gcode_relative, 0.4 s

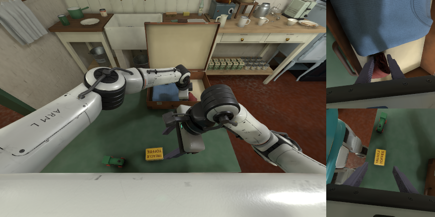R 268 -15 146, -3 38 -93, 100 8 0, 80. L 597 -143 30, 29 -26 -92, 95 -4 31, 42. Base. Head 0 55. Camera 142 0 560, 57 0 -82, 0 -100 0

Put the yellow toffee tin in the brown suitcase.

T2 G91 G1 X-0.7 Y9.1 Z4.8 A0.0 B0.0 C0.0 S44.8
